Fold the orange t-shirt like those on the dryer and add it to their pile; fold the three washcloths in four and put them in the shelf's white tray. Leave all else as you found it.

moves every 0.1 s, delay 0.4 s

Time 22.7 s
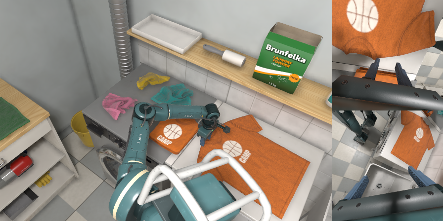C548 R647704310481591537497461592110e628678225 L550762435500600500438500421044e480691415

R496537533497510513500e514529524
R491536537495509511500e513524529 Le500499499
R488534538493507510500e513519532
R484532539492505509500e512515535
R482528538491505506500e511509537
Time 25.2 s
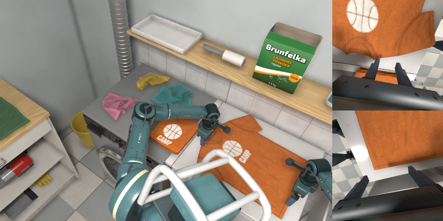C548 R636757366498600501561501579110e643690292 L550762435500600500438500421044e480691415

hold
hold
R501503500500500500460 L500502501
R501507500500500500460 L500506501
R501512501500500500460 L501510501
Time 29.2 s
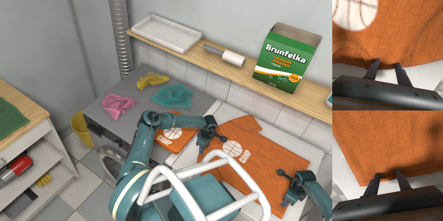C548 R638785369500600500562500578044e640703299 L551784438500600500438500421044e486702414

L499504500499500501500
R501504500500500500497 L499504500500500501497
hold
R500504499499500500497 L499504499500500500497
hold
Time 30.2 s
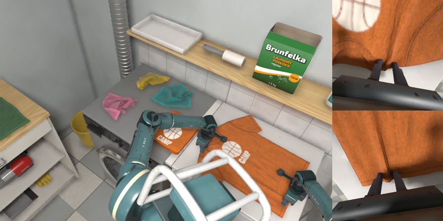C548 R638785369500600500562500578030e640703299 L552784438501600501438501421029e485702414

hold
R500504500500500500497 L499504500500500501497
hold
R500503499500500500497 L499504499500500501497
hold
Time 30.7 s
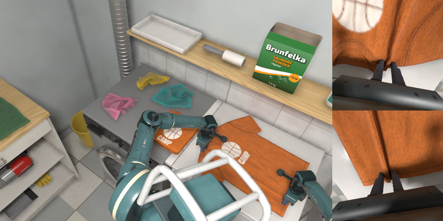C548 R638785369500600500562500578022e640703299 L552784438501600500438501421021e485702414

R501504500499500500497 L499504500499500500497
hold
R500504499500500500497 L499504500500500501497
L499504500500500501500
R500504499500500501497 L499504500499500501497
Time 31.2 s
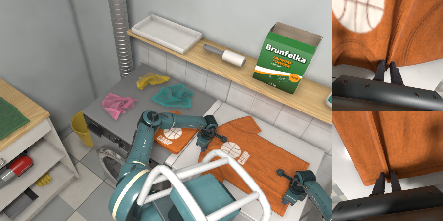C548 R638785369500600500562500578016e640703299 L552784438500600501438501421015e486702414

hold
R501504499499500500497
L499504500500500500500
hold
R500504499
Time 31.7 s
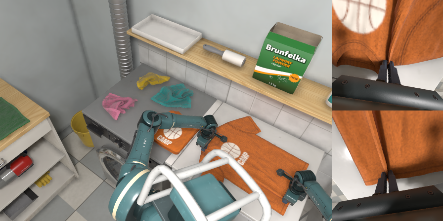C548 R638785369500600501562499578007e640703299 L552784438500600500438501421006e486702414

hold
R500504499500500500508
hold
hold
hold
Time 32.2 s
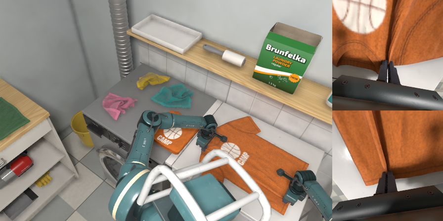C548 R638785369500600500562500578004e640703299 L552784438501600500438501421005e485703414

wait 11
R500500499499500500504 L499501499500500501497
R500496499 L499497499
R500488499 L498490499
R500481499 L498482499
R499475498500499500500 L498476497
R499471497 L497472497500500501504
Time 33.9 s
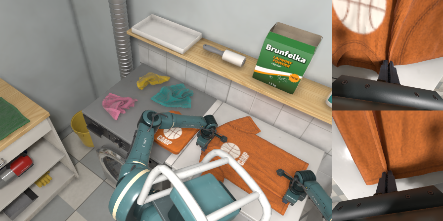C548 R638784369500600500562500578004e640703299 L551784438500600500438500421004e485702414

R498468497 L496469496501500500500
R497467496501500499500 L496467495502500499500
R497467495502500498500 L495467494502500499500
R496468494502499498500 L495468493502500499500
R495469493502499499500 L494469493502500498500
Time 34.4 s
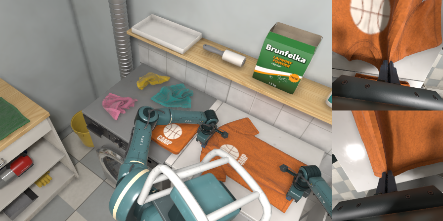C548 R638772368500600500561500579004e642698296 L550772436500600500438500421004e482697415

R495469492502500499500 L493469492502499498500
R495468492502500498500 L493469491502499499500
R494469492502500498500e500484488 L493469491502500499500e487482497
R493469491502500499500 L493469491502500499500e488482496
R494470490502499499500 L493470490502500499500
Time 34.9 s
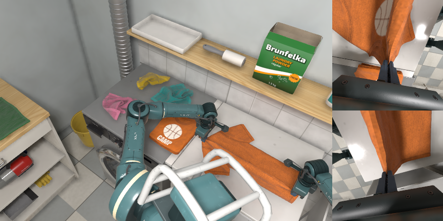C548 R636754365503600504561495579004e643690290 L548754433503600505439505421004e474689415

R494469491502499498500 L493469489502500498500
R493470491502500498500 L492470489502499498500
R492470490502500498500 L492470490502499499500
R493470490 L492470490502500499500
R493470489502499499500 L492470488502500499500
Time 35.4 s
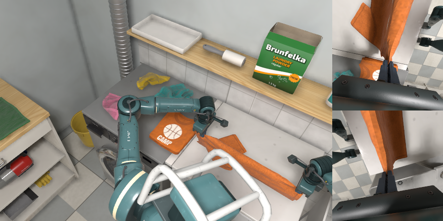C548 R632737360506599508560490579004e644682283 L544737427506599509439511421004e467680413

R492471489502499498500 L491471488502500499500
R491471488502500498500 L490471487502499499500
R491471488502500499500e497487490 L490472486502499499500
R491472487502500499500 L490472487502500498500
R491472486502500498500 L489472486502500498500
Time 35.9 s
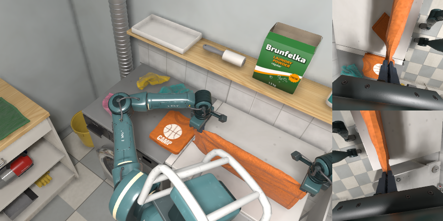C548 R628721355509599513559485579004e643677277 L540721421509599513440515421004e461674411

R490472486 L489473485502500499500
R490473486501499499500 L489473485502499499500
R490474486502499498500 L489474485502499499500e491488492
R490475486 L489475486502500499500
R491479488501500499500 L490479487501500499500
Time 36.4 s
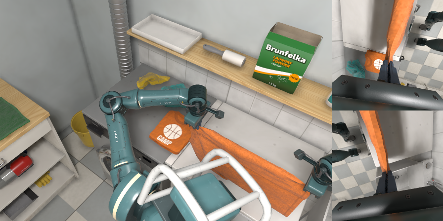C548 R623705348512598516558480579004e642671271 L534705414512598517442521421004e455669408

R493484490501500499500 L493484490501500499500
R495489493 L495489493
R497492495 L496492495
R498496498 L498496498
hold
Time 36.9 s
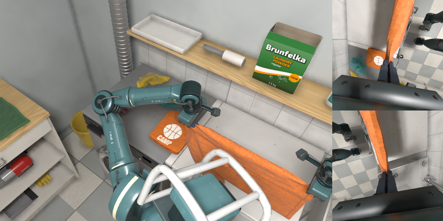C548 R618692341514597519557476579004e640666268 L528692406514597520443524422004e451664404

L500500500
R501500500501500499500
hold
R500500500
hold
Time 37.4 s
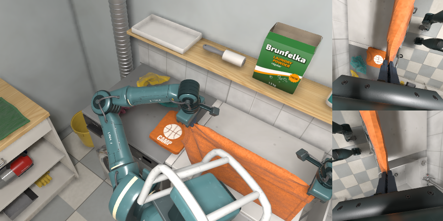C548 R617689339514597520557476578004e640665267 L527689404514597520443525422004e450663403

hold
hold
hold
hold
hold
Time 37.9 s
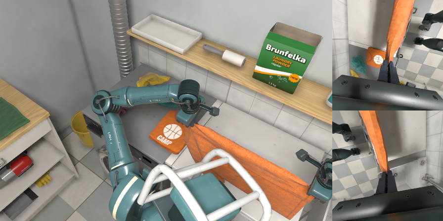C548 R617689339515597520557475578004e640665267 L527689404514597520443525422004e450663403

hold
hold
hold
hold
hold
